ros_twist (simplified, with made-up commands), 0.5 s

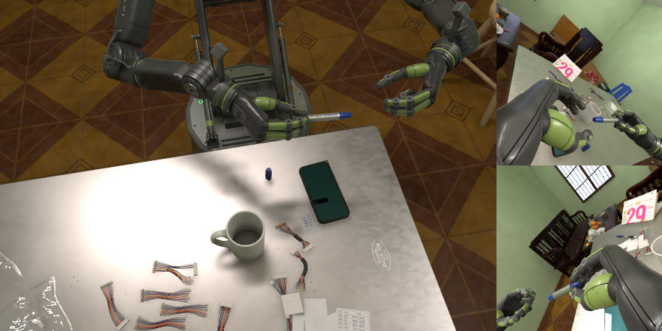R 600 35 970, 10 98 -19, 100 -10 2, 2, tips 16 37 124, 24 55 125, 6 53 125, -10 42 57, -22 41 52. L 576 218 975, 0 -98 -17, -100 0 0, 34, tips 15 -23 124, 24 -71 125, 6 -71 125, -10 -41 66, -21 -39 59. Camera 1113 -129 1689, -51 5 -86, 16 99 -4

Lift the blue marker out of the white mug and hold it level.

right_twist: {linear: {x: -0.052, y: 0.051, z: -0.005}, angular: {x: 0.46, y: 0.01, z: -0.01}}
right_gripper: {position: 0.000}
right_thumb: {thumb_x: 0.000, thumb_y: 0.000, thumb_z: 0.000}
right_index: {index_x: 0.000, index_y: 0.000, index_z: 0.000}
right_middle: {middle_x: 0.000, middle_y: 0.000, middle_z: 0.000}
right_ring: {ring_x: 0.000, ring_y: 0.000, ring_z: 0.000}
right_little: {little_x: 0.000, little_y: 0.000, little_z: 0.000}
left_twist: {linear: {x: -0.001, y: -0.034, z: -0.004}, angular: {x: -0.27, y: 0.01, z: 0.00}}
left_gripper: {position: 0.034}
left_thumb: {thumb_x: 0.000, thumb_y: 0.000, thumb_z: 0.000}
left_index: {index_x: 0.000, index_y: 0.000, index_z: 0.000}
left_middle: {middle_x: 0.000, middle_y: 0.000, middle_z: 0.000}
left_ring: {ring_x: 0.000, ring_y: 0.000, ring_z: 0.000}
left_little: {little_x: 0.000, little_y: 0.000, little_z: 0.000}
